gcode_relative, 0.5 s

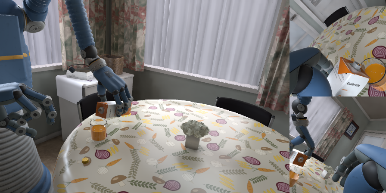R 724 -48 955, 29 55 -79, 37 70 62, 45, tips 26 39 198, 42 110 200, 11 110 199, -18 64 107. L 663 353 863, 0 18 -98, -100 -7 -1, 60, tips 28 -30 198, 37 -116 200, 7 -115 200, -22 -113 193. Camera 1339 -315 1282, -55 76 -34, 80 60 6

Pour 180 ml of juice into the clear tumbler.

T1 G91 G1 X0.1 Y0.6 Z0.0 A0.0 B0.0 C0.0 S45.8
T2 G91 G1 X0.8 Y8.2 Z-3.5 A-16.1 B-2.2 C1.1 S45.0
